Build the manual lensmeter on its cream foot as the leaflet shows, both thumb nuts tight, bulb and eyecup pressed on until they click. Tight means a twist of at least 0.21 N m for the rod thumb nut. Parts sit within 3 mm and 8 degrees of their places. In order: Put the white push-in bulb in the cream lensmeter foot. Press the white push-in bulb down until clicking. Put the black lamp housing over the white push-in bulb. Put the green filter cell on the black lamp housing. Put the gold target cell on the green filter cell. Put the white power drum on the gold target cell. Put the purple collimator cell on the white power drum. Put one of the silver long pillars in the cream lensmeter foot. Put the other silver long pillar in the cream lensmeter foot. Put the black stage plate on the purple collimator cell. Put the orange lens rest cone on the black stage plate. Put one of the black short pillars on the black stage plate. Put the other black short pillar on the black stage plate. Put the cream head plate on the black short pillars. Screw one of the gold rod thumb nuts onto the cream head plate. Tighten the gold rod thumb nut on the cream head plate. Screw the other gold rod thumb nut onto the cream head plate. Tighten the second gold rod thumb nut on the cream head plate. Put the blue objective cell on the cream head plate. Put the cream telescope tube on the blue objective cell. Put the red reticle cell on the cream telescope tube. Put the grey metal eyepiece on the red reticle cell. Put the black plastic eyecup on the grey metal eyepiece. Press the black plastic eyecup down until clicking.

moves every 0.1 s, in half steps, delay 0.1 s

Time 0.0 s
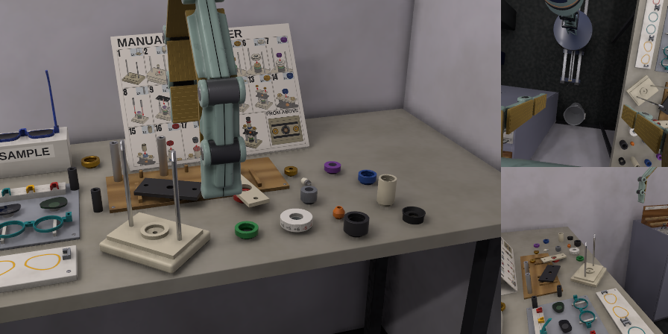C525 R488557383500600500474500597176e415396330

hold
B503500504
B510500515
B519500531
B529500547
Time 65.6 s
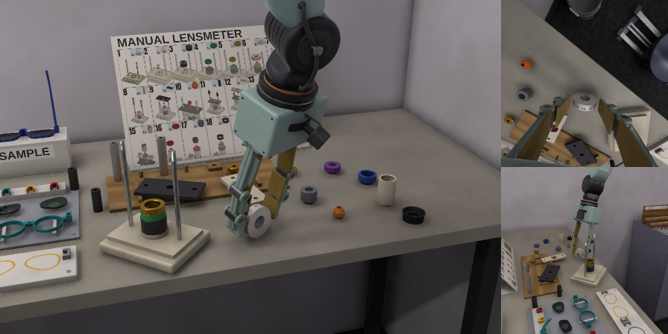C525 R501625472477595522429500429074e477445404

R506504494539500539500
R508504493543500543500
R508504495546502545500
R510506495548502546500
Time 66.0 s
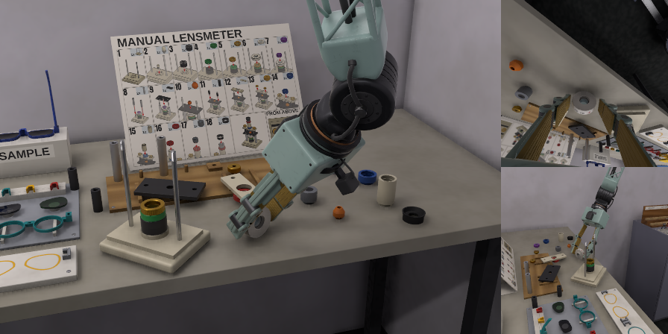C525 R502626471455577545429500429074e496454396

R508508495548500546500
R508508495548500546500
R504506496546502545500
R502508498544502545500
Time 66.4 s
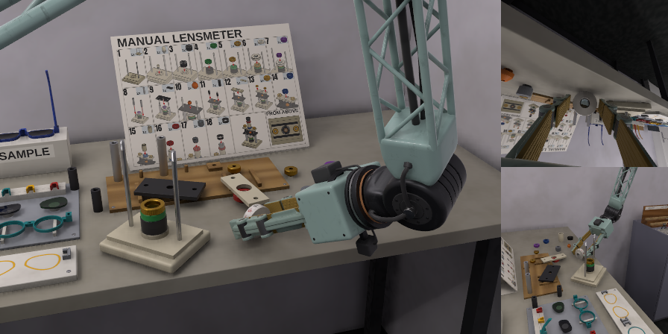C525 R503627470436544563430500429074e517478390

R502508498539502539500
R502508498533502532500
R502502496522504520500
R500502498
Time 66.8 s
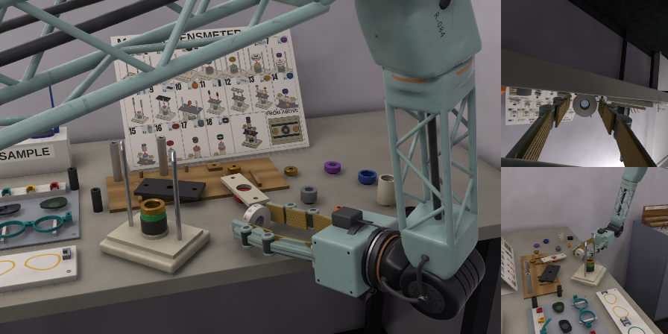C525 R504628470430513570429499429074e529504389

R500500500504502504500
R500500500502500502500
R500500500
R500498500500500500478
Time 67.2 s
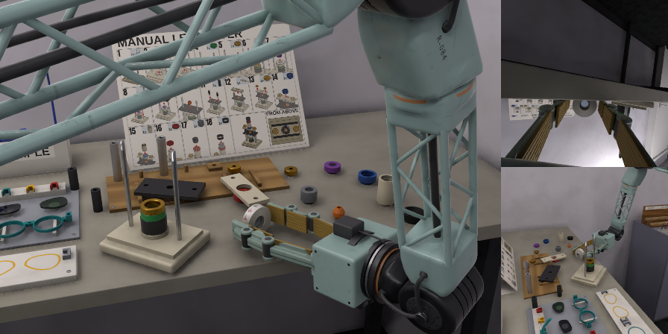C525 R504628470430509571429500430074e531509389

hold
hold
hold
hold
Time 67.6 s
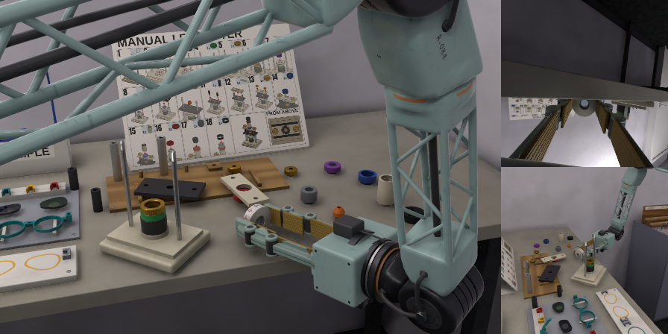C525 R504628470430509571429500430056e531509389

hold
R496476504493498488494
R493454511484494477500
R487446515475492466500
R485454519473490462500
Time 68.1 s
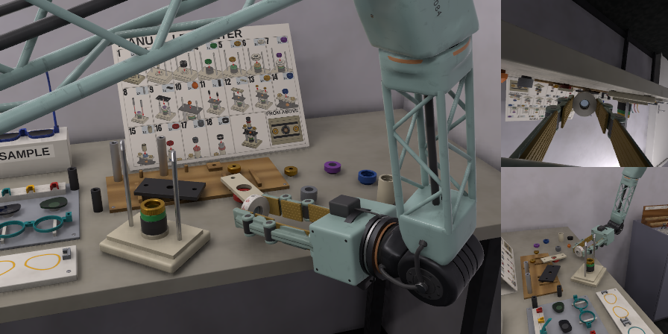C525 R503622471430520569430502429056e528500389

R482458521471490460500
R478462526469488458500
R472466526467488456500
R466468527464488453500
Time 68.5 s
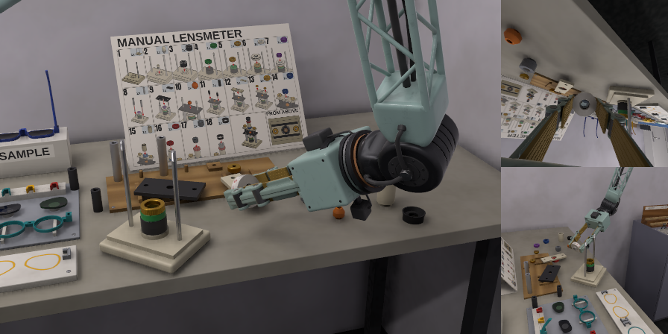C525 R499614476436551557436506423056e512470392

R460470527464490449500
R458472525464488447500
R456476523464488447500
R457482517466490450500
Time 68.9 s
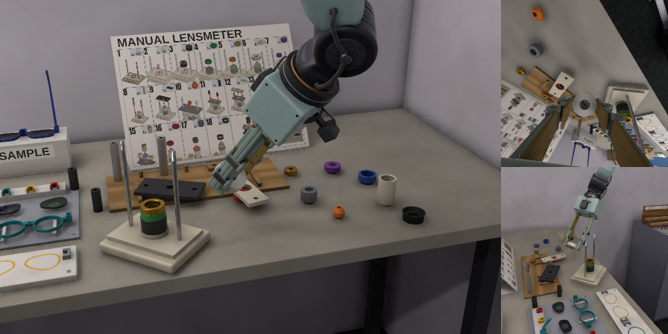C525 R491608481456582536445507417056e486446398

R457486513469492456500
R461488509471492460500
R458492505473490464500
R458494499473492464500
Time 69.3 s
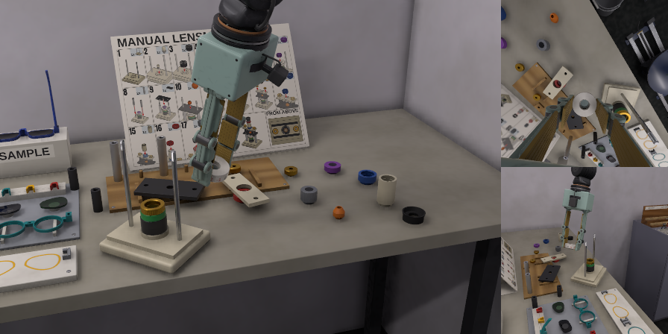C525 R482605483481597516452505412056e461434404

R455496493475492464500
R451496484475492466500
R443500466482494475500
R438502447489494487500
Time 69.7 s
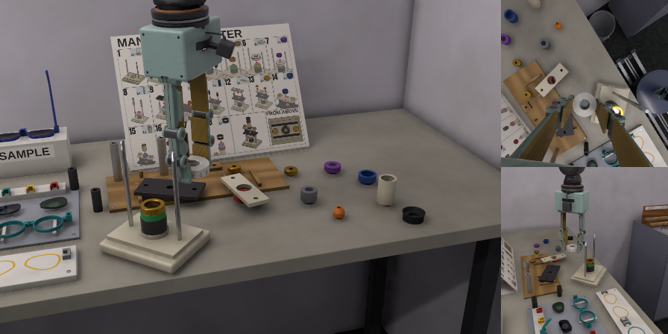C525 R472604482504600500458502409056e442430410

R438504431496484494500
R446508428498476500500
R461514439496474502500
R477516456494476504500
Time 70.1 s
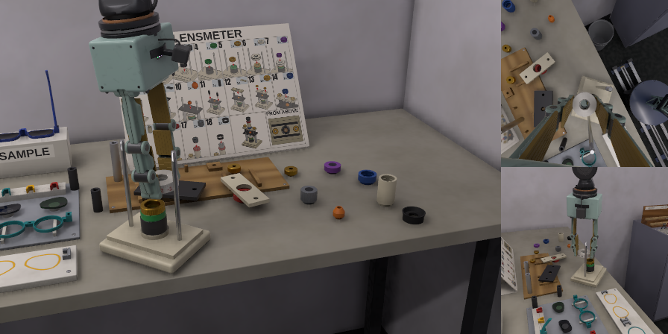C525 R460605468510600499470502405056e432424407

R490512477
R499504492498496502500
hold
hold
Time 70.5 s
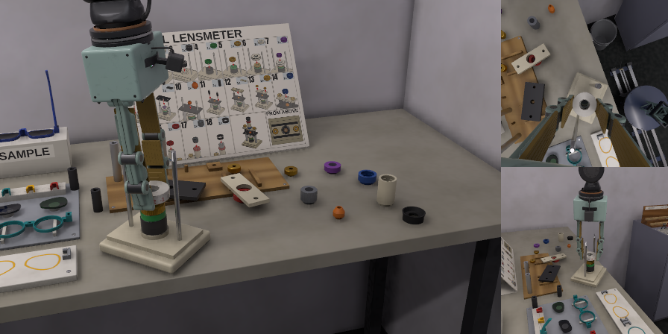C525 R458607464509600498478500402056e431423406

R500504500
R500510498
R500512500
R500512500
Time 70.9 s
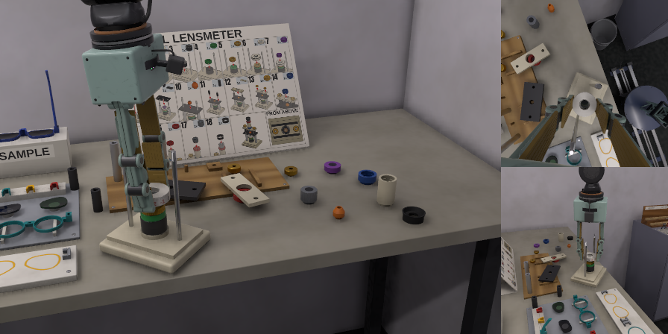C525 R458608464509600498478500402056e432423406

R500512500
R500512500
hold
hold
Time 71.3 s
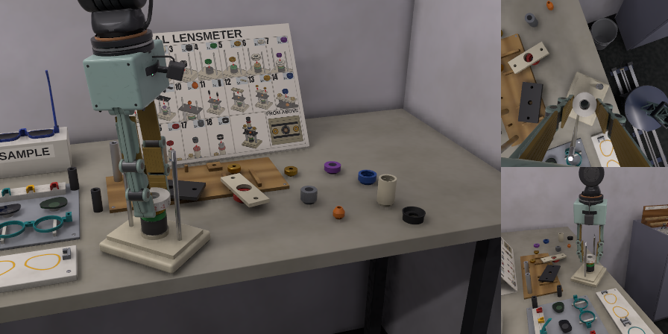C525 R458610464509600498478500402056e432424408

R500504498498500500517
hold
hold
hold
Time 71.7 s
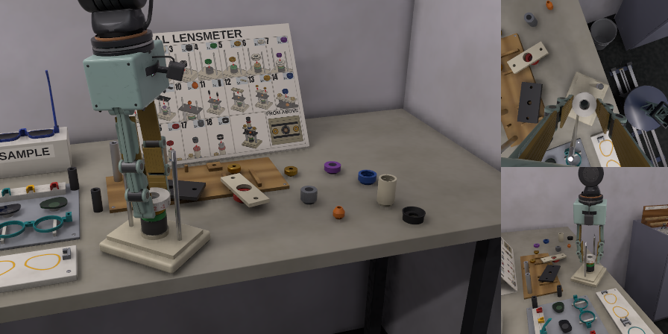C525 R458611464509600498478500402065e432425408

hold
hold
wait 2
R500472502
R502448506500502500500
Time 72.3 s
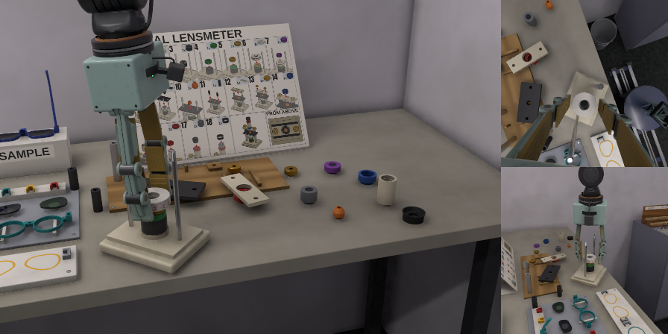C525 R458611463509600498478500402073e432425408

R517442533500512500500
R533460564500522502500
R551482584498522506500
R561498586501516508500
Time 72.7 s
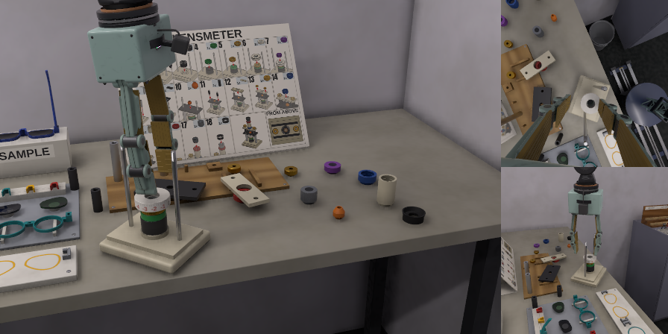C525 R461601470508600497471500404073e432422405

R569512587505510508500
R573518583507506508500
R576516578506504506500
R580520576506502504500
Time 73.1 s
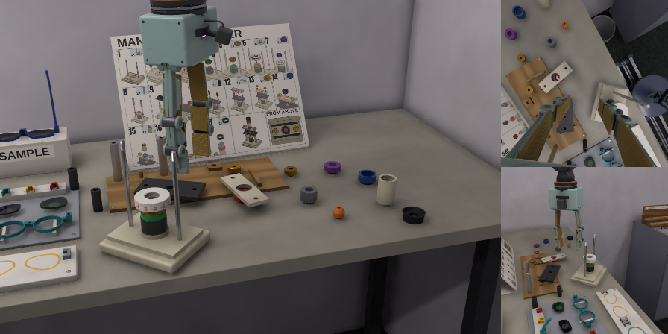C525 R475601487501600497462497407073e442433413

R580522574
R582522572
R584524570
R587524567
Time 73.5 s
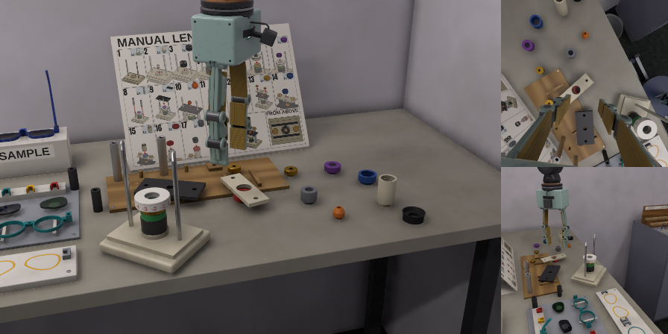C525 R491605503499600497462497408073e453447421

R589524563
R587526563
R591526561
R593526561
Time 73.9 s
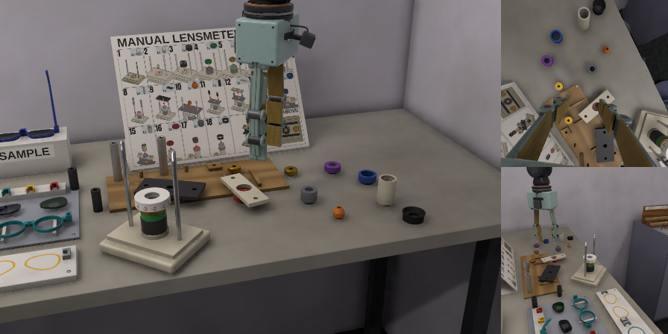C525 R509609516498600497462497408073e463465428

R593526557
R593526555
R586528550
R578530544
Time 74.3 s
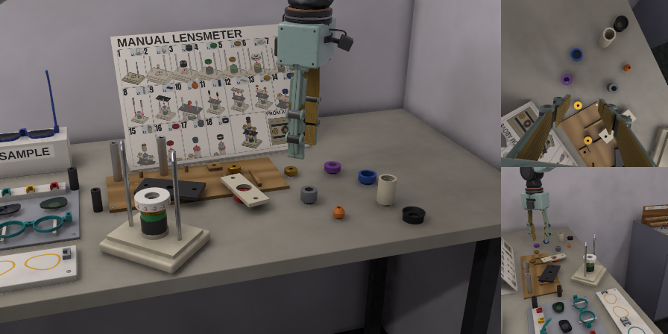C525 R528613528498600497462497408073e474488434

R565532535
R550536526
R529532518
R513518509
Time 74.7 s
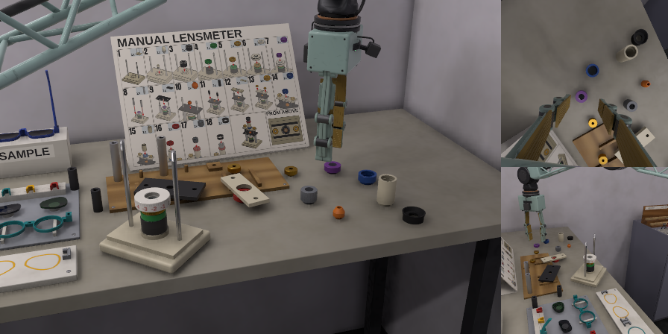C525 R542619535499600498462498408073e481512438

hold
hold
R500516502502500498480
R500526502502500500500
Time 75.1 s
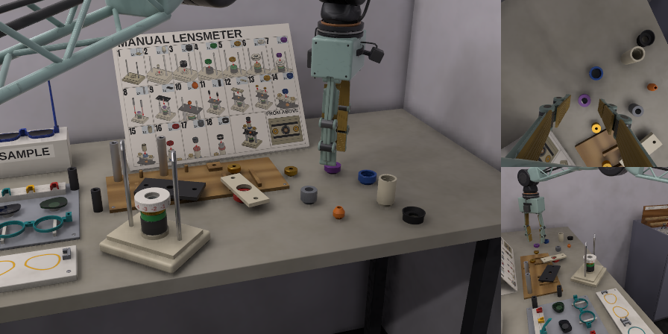C525 R543621536500600499462499408073e482515438

R498530502
R500524500
R500514500
hold
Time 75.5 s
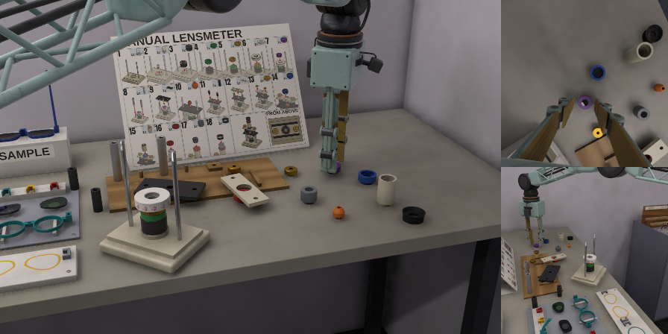C525 R543627536499600500462499408053e482517439

hold
hold
R500500500500500500460
R500500500500500500460
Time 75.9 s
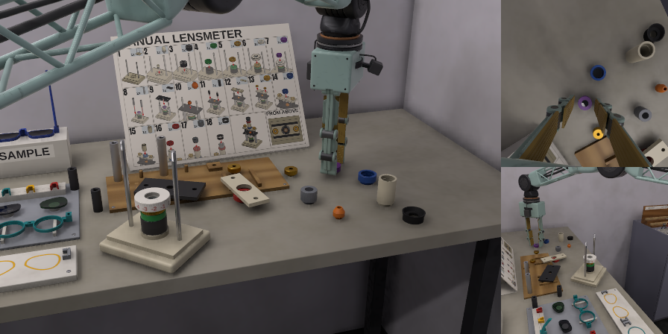C525 R543627536500600500462500408053e482517439

R500500500500500500460
R500500500500500500460
R500500500500500500465
hold
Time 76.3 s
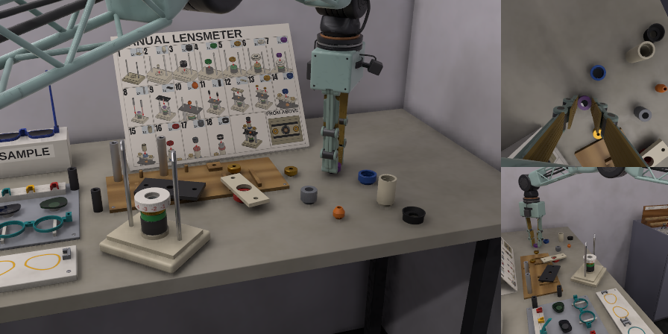C525 R543627536500600500462500408035e482517439

hold
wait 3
R491478491
R480458479500498500500
R465450465
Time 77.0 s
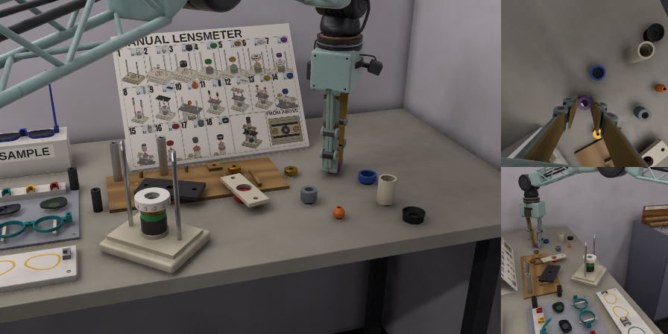C525 R543627536499600500462500408034e482515438

R454466453500498500500
R444474444498496500500
R431470437
R419472432496496502500
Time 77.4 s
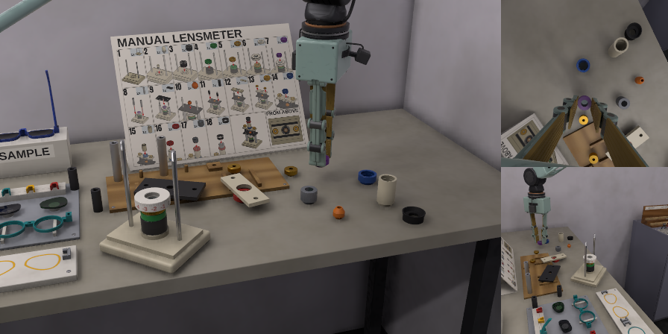C525 R534619527501600502464502407034e477487433

R412474429
R410474431494496504500
R409474435494496504500
R409474437494496504500
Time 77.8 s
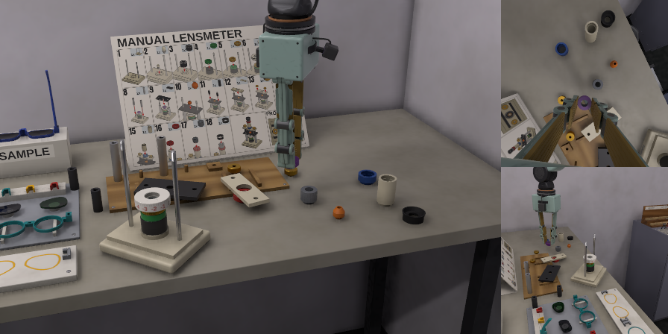C525 R516613512501600502466503406034e467462425

R407474437494496504500
R407472439496496504500
R405474441496496502500
R407472441494496502500
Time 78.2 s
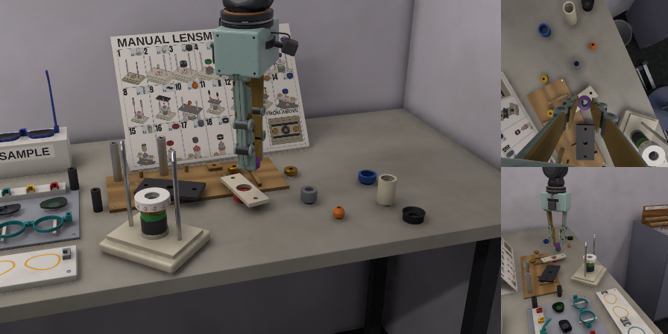C525 R497608499501600502469503405034e456445418

R407472441494494504500
R409472439494494504500
R411474433496494504500
R416476428496494502500
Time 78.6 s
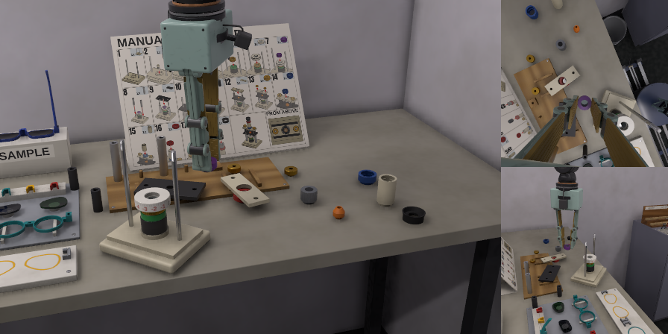C525 R477602486501600502472502404034e444431410

R426484421496494504500
R436492421494494504500
R459510435494494504500
R479522456
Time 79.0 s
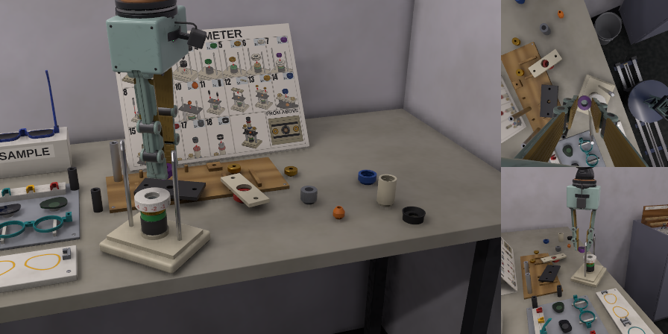C525 R461598470501600502476502403034e435420401

R494520480496498502500
hold
hold
hold
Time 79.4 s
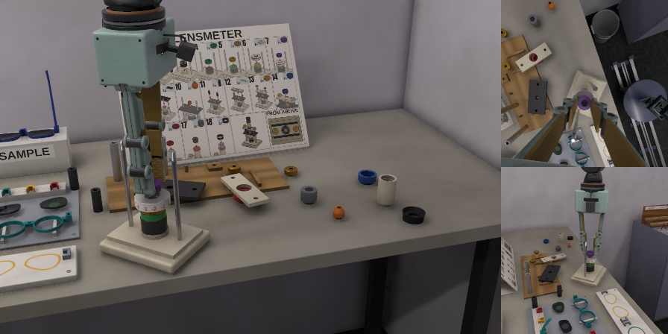C525 R458601463500600500478500402034e435419401

hold
hold
R500504500
R500508500
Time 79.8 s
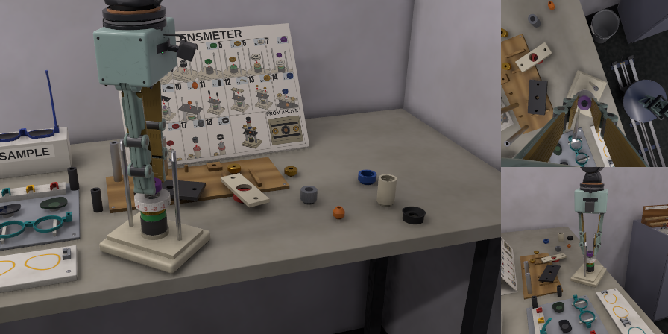C525 R458601464500600500478500402034e435419401

R500512500
R500512500
R500512500
R500510500
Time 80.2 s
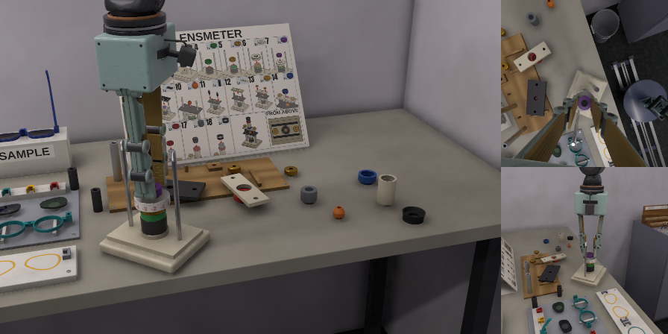C525 R458603464500600500478500402034e435421402

R500506500
hold
hold
R500504500500500502517
hold
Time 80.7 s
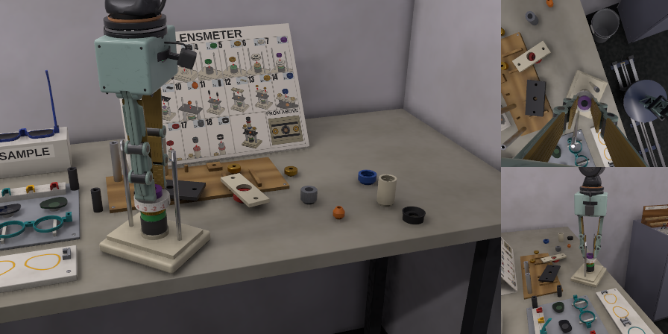C525 R458604464500600500478500402034e435421403

R500504500500500500500
hold
hold
hold
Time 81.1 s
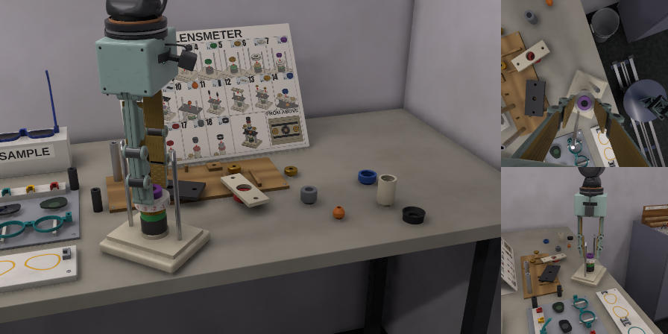C525 R458605464499600500478500402051e436422403

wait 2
R505478508
R508458521
R514458551
R516478583500502500500
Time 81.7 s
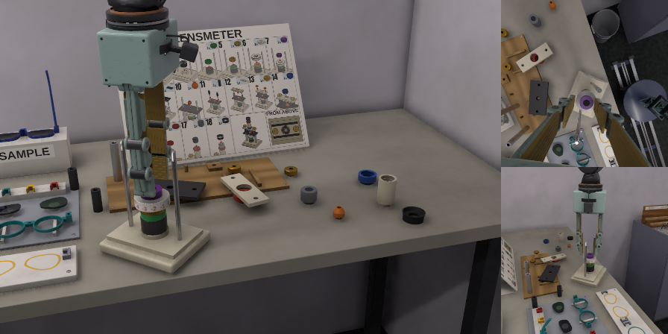C525 R459600466500600500478500402051e435420401

R504492604
R484496604500502500500
R459500597
R443504591502502498500
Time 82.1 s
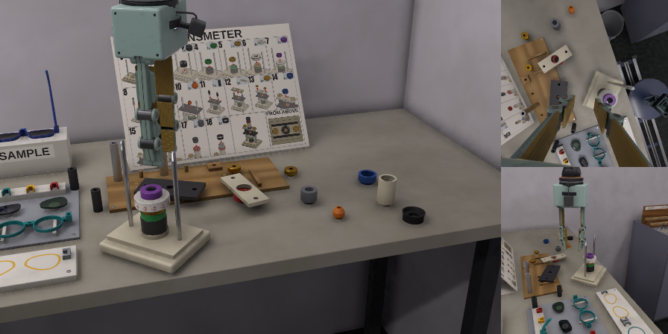C525 R460596484499600499477499403051e434426409

R428502582504502498500
R422502576504502500500
R421506574
R426508578504502500500
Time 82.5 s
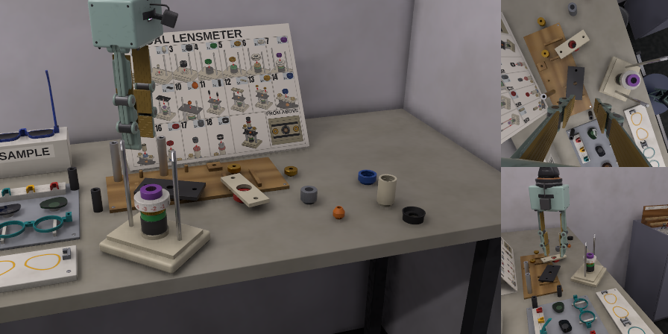C525 R446597502500600498476498403051e425433418

R434512581
R446516580504502502500
R465526565
R483530545
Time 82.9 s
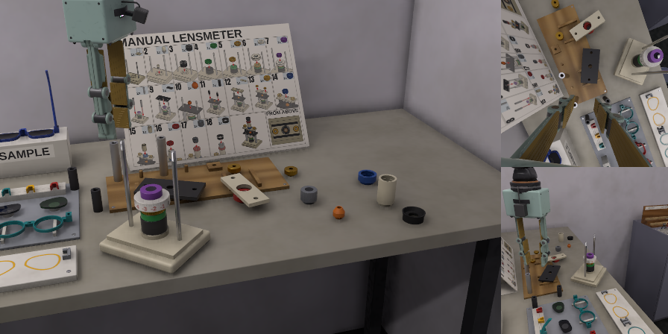C525 R432599518501600499474499403051e417441428

R494520523
R499508508
hold
hold
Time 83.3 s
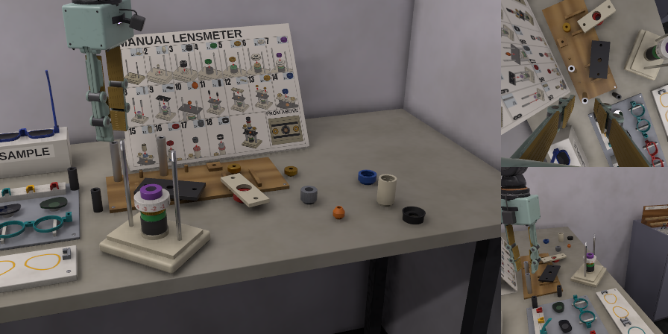C525 R430603525500600499474499403051e416447432

R500524498500500500484
R500542498
R498552500
R500540500
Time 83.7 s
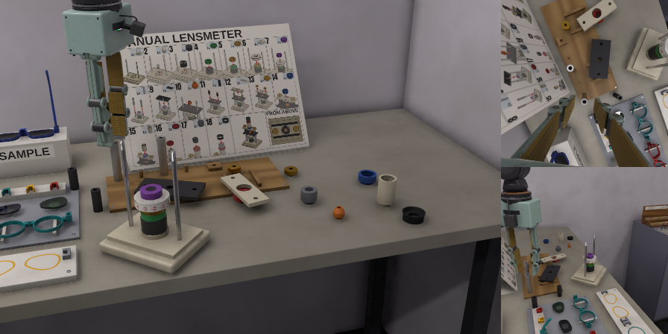C525 R430607524500600500474500403045e416449433

R500522500
hold
hold
hold
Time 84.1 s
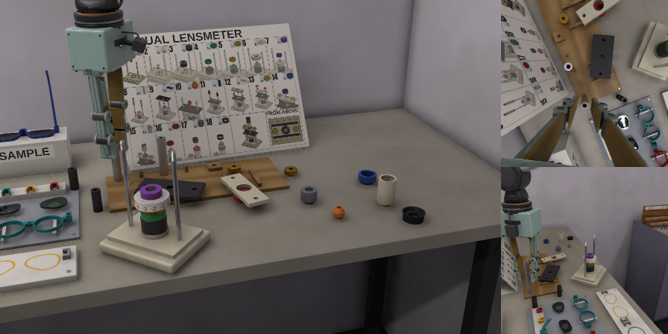C525 R430613524500600499474499403035e417452436

R500502500500500500465
hold
hold
hold
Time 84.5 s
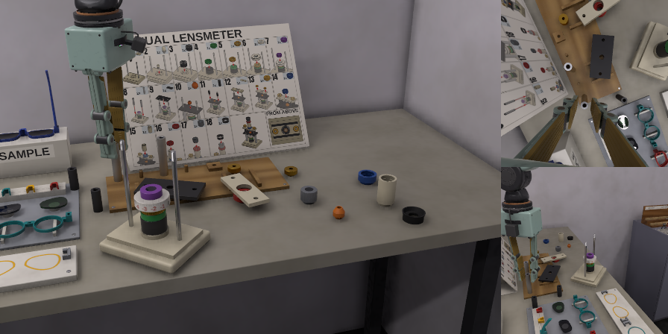C525 R430613524500600500474500403029e417452435

hold
hold
hold
hold
R500472500
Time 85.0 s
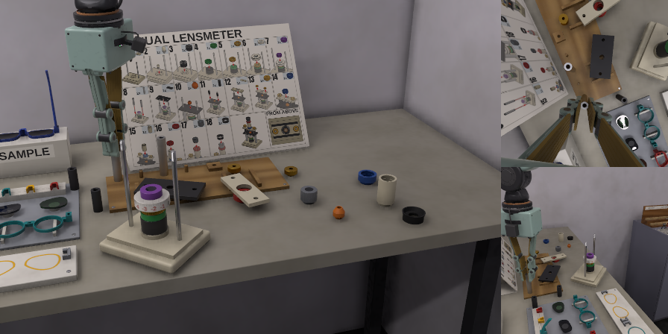C525 R430613524500600500474500403016e417452435

R502444494500502500500
R510424469500504500500
R520426444500506500500
R524430424498506502500
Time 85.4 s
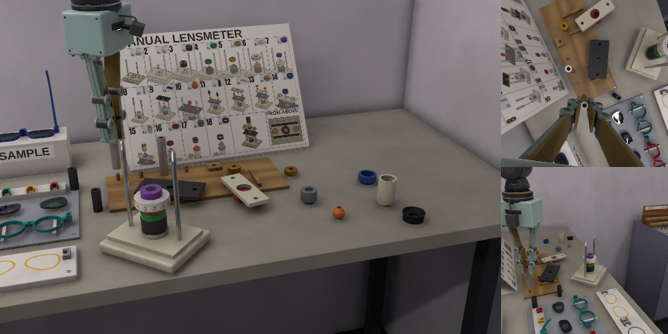C525 R430603522501600501473501404016e416445430

R528434416498506500500
R528440416496506500500
R528436416494508500500
R528434418494508500500
